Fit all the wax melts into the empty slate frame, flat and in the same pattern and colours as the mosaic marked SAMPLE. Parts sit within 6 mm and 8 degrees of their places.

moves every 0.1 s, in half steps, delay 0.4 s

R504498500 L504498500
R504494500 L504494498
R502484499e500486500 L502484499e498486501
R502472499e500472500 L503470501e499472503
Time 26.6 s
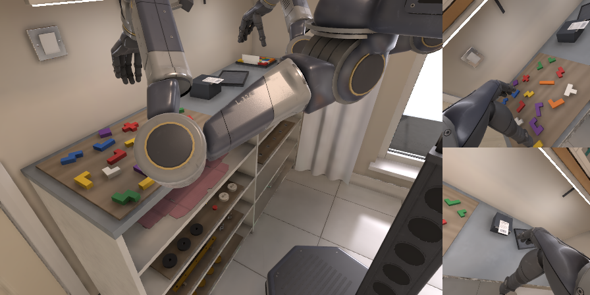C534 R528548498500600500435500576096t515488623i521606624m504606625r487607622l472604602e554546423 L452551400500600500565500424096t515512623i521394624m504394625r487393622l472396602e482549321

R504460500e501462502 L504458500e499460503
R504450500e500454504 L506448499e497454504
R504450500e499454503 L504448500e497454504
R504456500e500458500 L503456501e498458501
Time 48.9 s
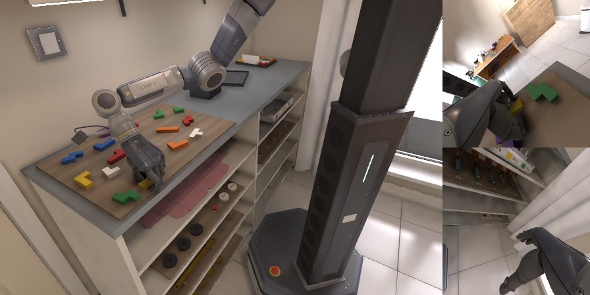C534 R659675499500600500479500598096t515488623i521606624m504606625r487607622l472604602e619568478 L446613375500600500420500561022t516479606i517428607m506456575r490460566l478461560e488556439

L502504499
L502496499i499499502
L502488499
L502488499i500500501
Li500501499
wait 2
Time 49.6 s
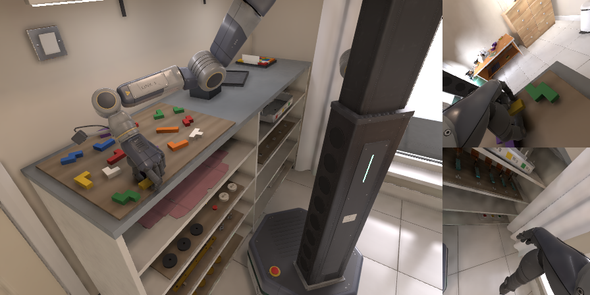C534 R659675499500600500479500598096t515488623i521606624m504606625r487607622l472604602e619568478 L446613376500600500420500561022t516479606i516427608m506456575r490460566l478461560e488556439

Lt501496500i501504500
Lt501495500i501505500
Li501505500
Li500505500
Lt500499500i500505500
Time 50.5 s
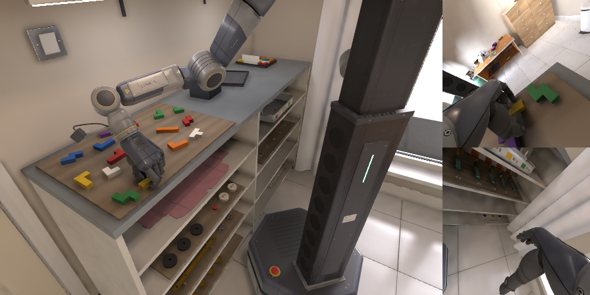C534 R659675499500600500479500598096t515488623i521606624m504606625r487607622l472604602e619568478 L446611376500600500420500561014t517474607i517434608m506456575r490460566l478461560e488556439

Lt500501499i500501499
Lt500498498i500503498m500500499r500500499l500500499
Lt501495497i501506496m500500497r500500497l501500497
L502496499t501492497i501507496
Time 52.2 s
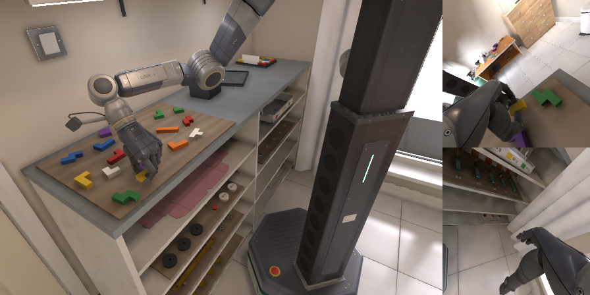C534 R659675499500600500479500598096t515488623i521606624m504606625r487607622l472604602e619568478 L446604376500600500421500561006t518469607i519439608m506456566r490459558l479460552e487556440

L504484591500532500500
L505488602500534500500
L507492606502536499500
L509496605502538499500
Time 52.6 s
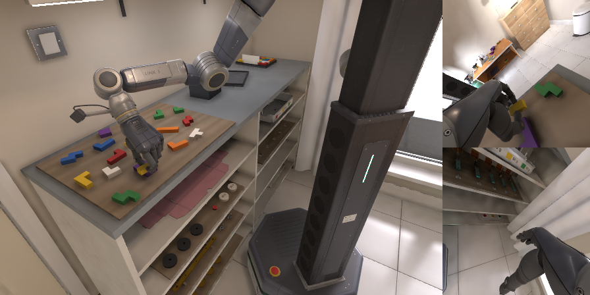C534 R659675499500600500479500598096t515488623i521606624m504606625r487607622l472604602e619568478 L447602382500600500426500567006t518469607i519439608m506456563r490458556l478459551e491559444

L509498605502538499500
L509498605502536499500
L510498604502536499500
L512500603502536499500
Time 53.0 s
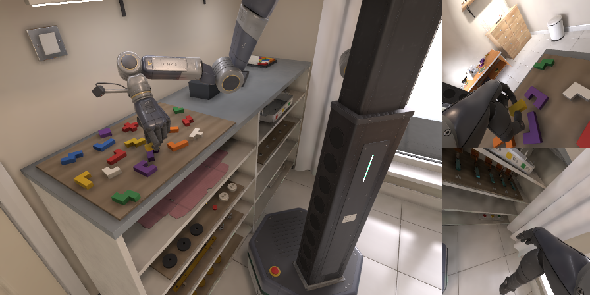C534 R659675499500600500479500598096t515488623i521606624m504606625r487607622l472604602e619568478 L447599405500600499446501584007t518469607i519439608m506455562r490457556l478458551e505565452

L514500602500536500500
L516498601500538500500
L519498598502538499500
L520500597502536499500
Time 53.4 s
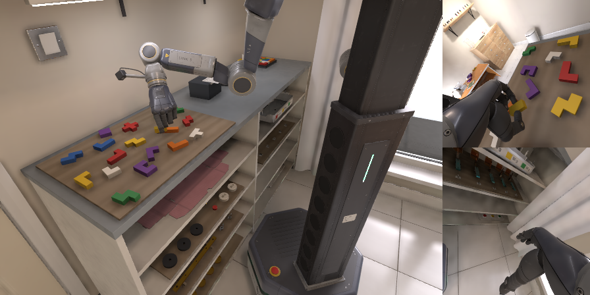C534 R659675499500600500479500598096t515488623i521606624m504606625r487607622l472604602e619568478 L449599429500600499473501596007t518469607i519439608m506455562r490457556l478458551e517569454

L522498596503536501500
L525498597502538499500
L528498593502538499500
L531494592502536499500
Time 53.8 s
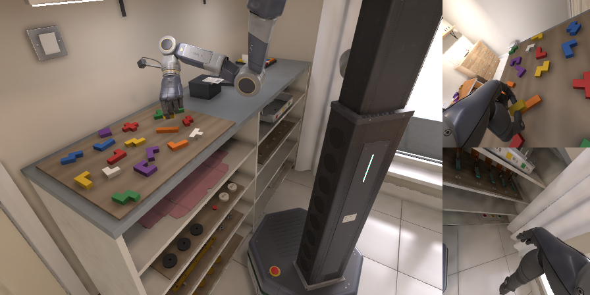C534 R659675499500600500479500598096t515488623i521606624m504606625r487607622l472604602e619568478 L452599452500600499502501600007t518469607i519439608m506455562r490457556l478458551e523570454

L535486590502536499500
L537476589502538499500
L539464585500538500500
L541456585500536500500e512490534
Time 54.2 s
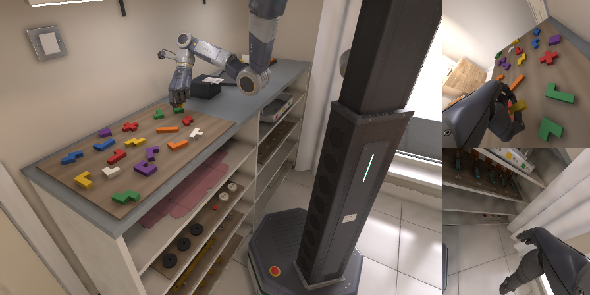C534 R659675499500600500479500598096t515488623i521606624m504606625r487607622l472604602e619568478 L457599471500600499527501596007t518469607i519439608m506455562r490457556l478458551e526570455

L546460585502536499500e517488536
L549470583502536499500e515490531
L552478579500538500500
L553484577500538500500
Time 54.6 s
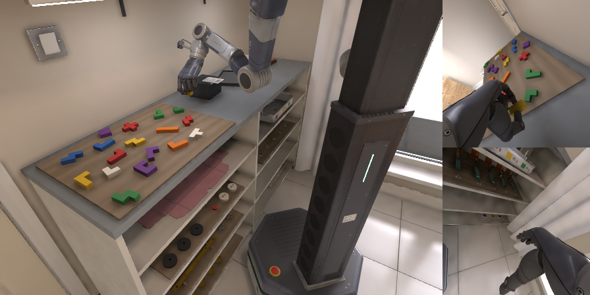C534 R659675499500600500479500598096t515488623i521606624m504606625r487607622l472604602e619568478 L464595492500600499553500585007t518469607i519439608m506455562r490457556l478458551e527569459

L556492575502536499500
L559498576502536499500
L563500574502538499500
L564498573502538499500
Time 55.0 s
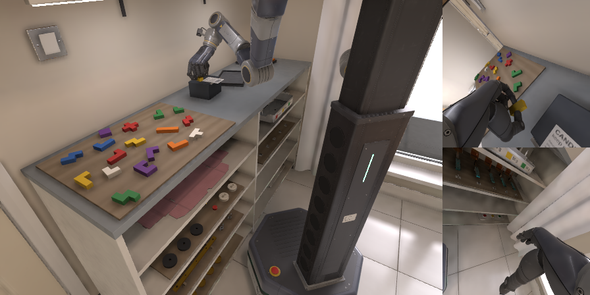C534 R659675499500600500479500598096t515488623i521606624m504606625r487607622l472604602e619568478 L476587513500600499577501563007t518469607i519439608m506455562r490457556l478458551e530566467

L565500570502538499500
L567502570503536501500
L571510568502536499500
L571520568502538499500
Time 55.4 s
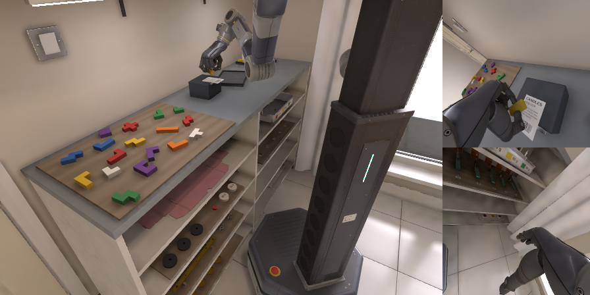C534 R659675499500600500479500598096t515488623i521606624m504606625r487607622l472604602e619568478 L489586531500600499592500539007t518469607i519439608m506455562r490457556l478458551e533564471

L570530566502538499500
L568538562502534499500
L558546550502528499500
L542548535502520499500
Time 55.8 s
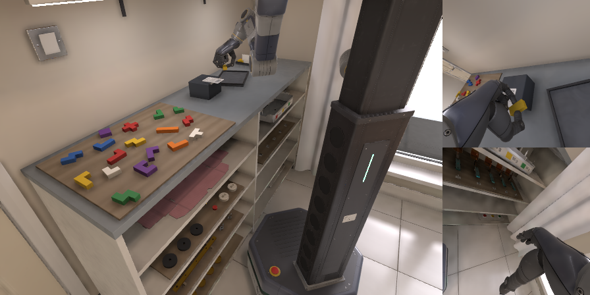C534 R659675499500600500479500598096t515488623i521606624m504606625r487607622l472604602e619568478 L504587547500600500599500511007t518469607i519439608m506455562r490457556l478458551e536562476

L524540522502512499500
L514528511502508499500
L506514504
hold
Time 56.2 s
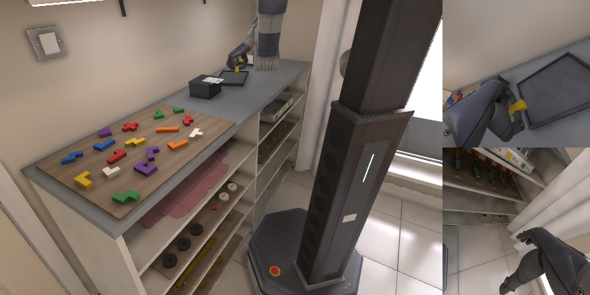C534 R659675499500600500479500598096t515488623i521606624m504606625r487607622l472604602e619568478 L519596561500600500599500485007t518469607i519439608m506455562r490457556l478458551e539559480

hold
hold
hold
L496498497
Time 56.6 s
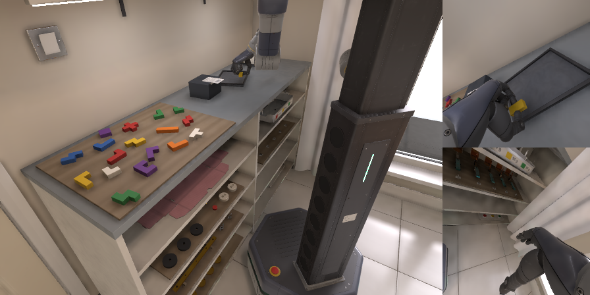C534 R659675499500600500479500598096t515488623i521606624m504606625r487607622l472604602e619568478 L523603565500600500598500478007t518469607i519439608m506455562r490457556l478458551e540559480

hold
hold
L498498496
hold
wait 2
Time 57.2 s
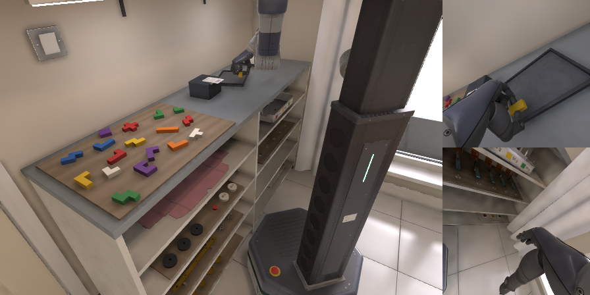C534 R659675499500600500479500598096t515488623i521606624m504606625r487607622l472604602e619568478 L523603565500600501598500478007t518469607i519439608m506455562r490457556l478458551e540559480

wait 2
L504510505499502503500
L507520510499504503500
L503514507
hold
L499502498
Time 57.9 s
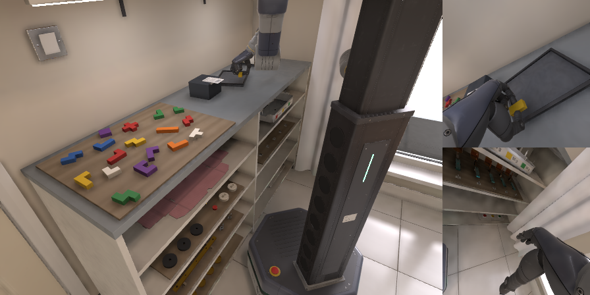C534 R659675499500600500479500598096t515488623i521606624m504606625r487607622l472604602e619568478 L523603565500600501598500478007t518469607i519439608m506455562r490457556l478458551e540559480

L500506496
L500508496
L499506498
L499508498
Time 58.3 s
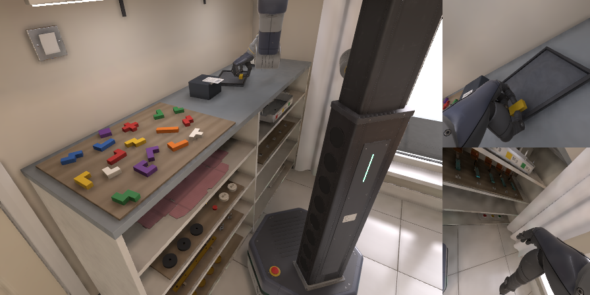C534 R659675499500600500479500598096t515488623i521606624m504606625r487607622l472604602e619568478 L523606567499600500597501477007t518469607i519439608m506455562r490457556l478458551e540558481

L501508497
L501508497
L499510498
L499508498
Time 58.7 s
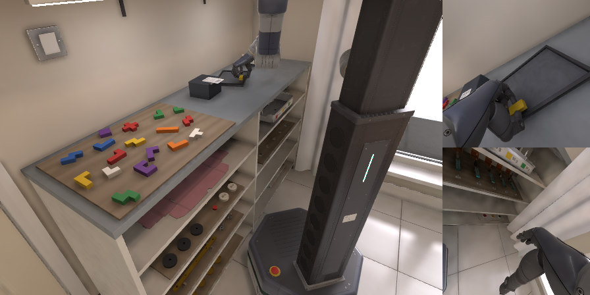C534 R659675499500600500479500598096t515488623i521606624m504606625r487607622l472604602e619568478 L523607567499600500597501477007t518469607i519439608m506455562r490457556l478458551e540558481

hold
L499500498
hold
hold
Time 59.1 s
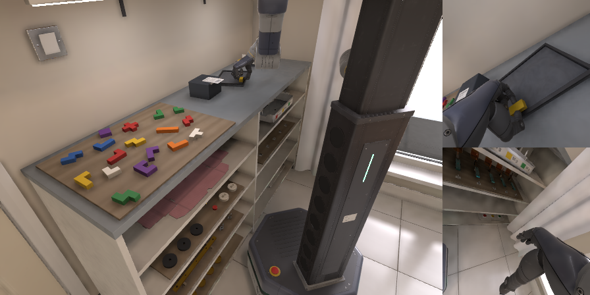C534 R659675499500600500479500598096t515488623i521606624m504606625r487607622l472604602e619568478 L524610567499600500597501476007t518469607i519439608m506455562r490457556l478458551e540558481

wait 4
Lt500497499i501505498
Lt499500500i500501500
Lt500502500i500498500
Lt500503501i499497500
Lt500504500i499496499
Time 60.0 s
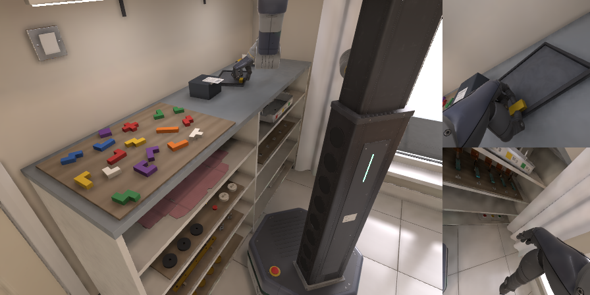C534 R659675499500600500479500598096t515488623i521606624m504606625r487607622l472604602e619568478 L523610567499600500597501477007t518469607i519439608m506455562r490457556l478458551e540558481

Lt500505499i499494499m500501503r500501502l500501501
Lm500501507r500503503l501502505
Lt500501500m500502507r500501505l500501504
Lm500501507r500501503l501502504
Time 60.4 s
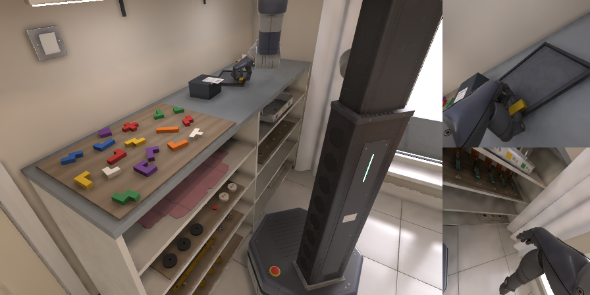C534 R659675499500600500479500598096t515488623i521606624m504606625r487607622l472604602e619568478 L524610567499600500597501477010t518471607i518437609m506455562r490457556l478458551e540558481

Li500501500m500500505r500499505l500501504
Lr500501505l501501504
Lm500499502r500501505
Lr500500502
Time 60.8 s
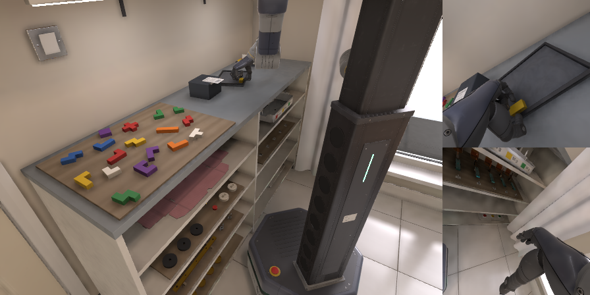C534 R659675499500600500479500598096t515488623i521606624m504606625r487607622l472604602e619568478 L524610567499600500597501477016t518475606i518431608m506457569r490459560l478460555e540558481

L499490498t499508500i499491500r500500501l500500501
L498474496t498511501i498489500
L492454493500504500500
L480436485500510500500i499496500
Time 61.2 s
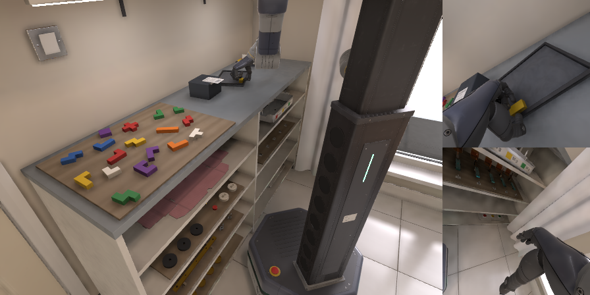C534 R659675499500600500479500598096t515488623i521606624m504606625r487607622l472604602e619568478 L524610567499600500597501477015t518474607i518432608m506457574r490460565l479461559e540558481

L460430473500516500500
L438434459500524500500
L424446448500530500500
L417460440500532500500
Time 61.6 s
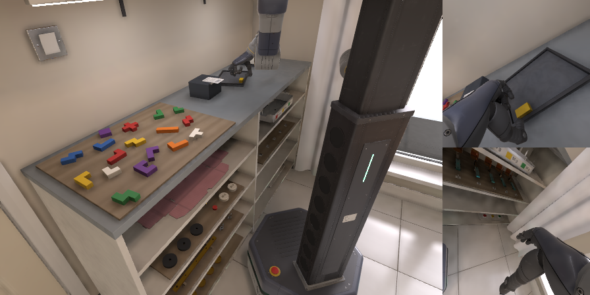C534 R659675499500600500479500598096t515488623i521606624m504606625r487607622l472604602e619568478 L522603566499600500597501474031t516485608i516422608m506456574r490460566l479461560e540558480

L418472433500532500500
L419482426498530501500
L423490420498528501500
L428496417500526500500
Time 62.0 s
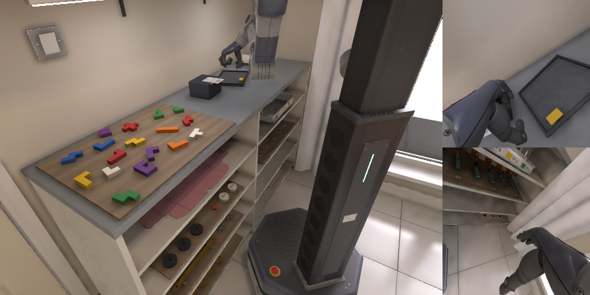C534 R659675499500600500479500598096t515488623i521606624m504606625r487607622l472604602e619568478 L508590556499600501590501456032t516485608i516421608m506456574r490460566l479461560e535564471

L433498413500524500500
L439500407500520500500
L445502405500518500500
L450506402498514501500
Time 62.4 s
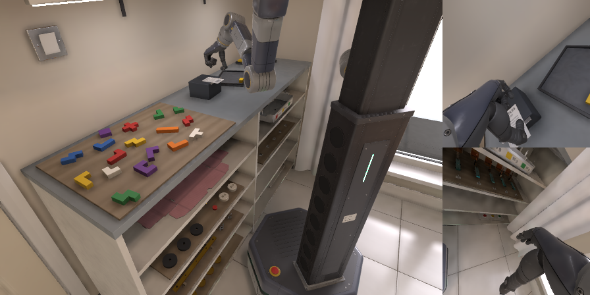C534 R659675499500600500479500598096t515488623i521606624m504606625r487607622l472604602e619568478 L491586540500600500577501437032t516485608i516421608m506456574r490460566l479461560e531570457

L454512400498512501500
L458520400500508500500
L463526400500504500500
L467534400
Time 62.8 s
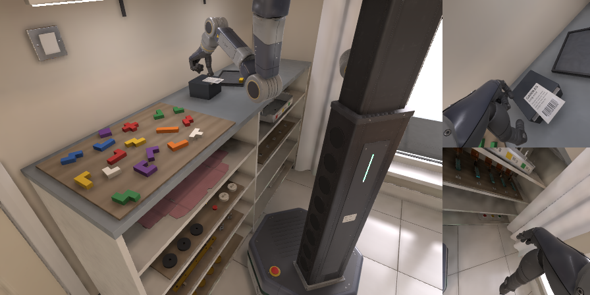C534 R659675499500600500479500598096t515488623i521606624m504606625r487607622l472604602e619568478 L477586519500600501567501426032t516485608i516421608m506456574r490460566l479461560e532572444

L470538401
L472536400
L472526398500498500500
L475516394500496500500
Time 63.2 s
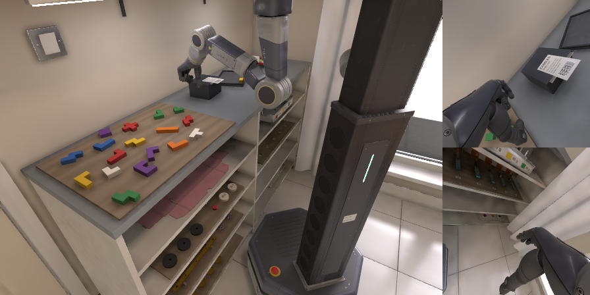C534 R659675499500600500479500598096t515488623i521606624m504606625r487607622l472604602e619568478 L468592497499600501563501422032t516485608i516421608m506456574r490460566l479461560e538572434

L478508391500494500500
L480504390498494501500
L484502390497496499500
L487502391499498498500
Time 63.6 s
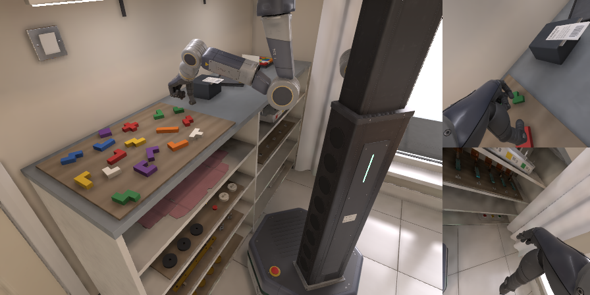C534 R659675499500600500479500598096t515488623i521606624m504606625r487607622l472604602e619568478 L463598477499600501564501423032t516485608i516421608m506456574r490460566l479461560e545571429

L490506392
L491510391
L496514400498504501500
L498518414498506501500
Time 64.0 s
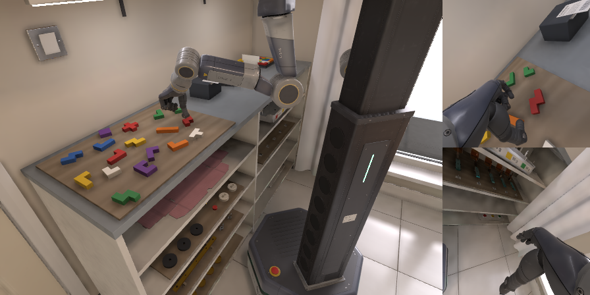C534 R659675499500600500479500598096t515488623i521606624m504606625r487607622l472604602e619568478 L459599453499600500566500425032t516485608i516421608m506456574r490460566l479461560e546571432

L502518435499506498500
L503514456499506498500
L501508475
L501502488
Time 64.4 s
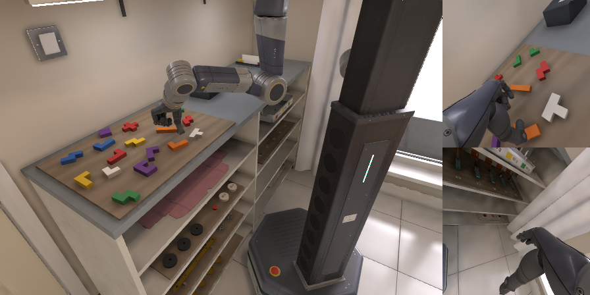C534 R659675499500600500479500598096t515488623i521606624m504606625r487607622l472604602e619568478 L457602427499600501565501424032t516485608i516421608m506456574r490460566l479461560e535573441

hold
hold
hold
hold
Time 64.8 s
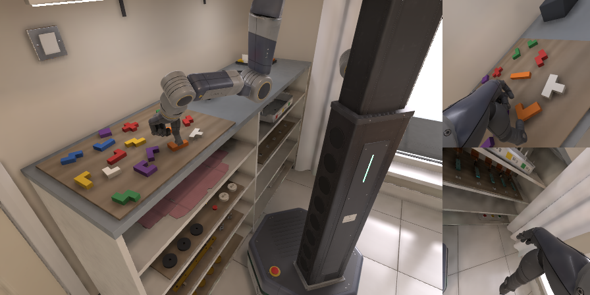C534 R659675499500600500479500598096t515488623i521606624m504606625r487607622l472604602e619568478 L457605419500600501563501422032t516485608i516421608m506456574r490460566l479461560e525572445

L502500499
hold
L502500499
L502500499
hold
L502500499
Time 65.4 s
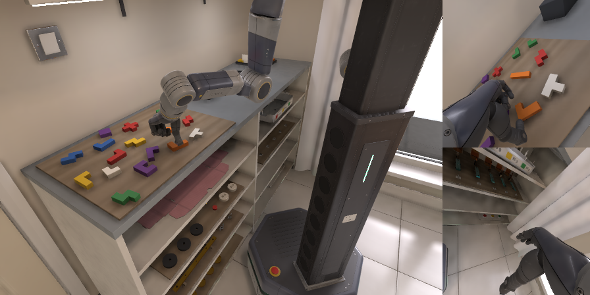C534 R659675499500600500479500598096t515488623i521606624m504606625r487607622l472604602e619568478 L457605419500600500563500422032t516485608i516421608m506456574r490460566l479461560e525572445

hold
hold
hold
hold
L499510498500502500500
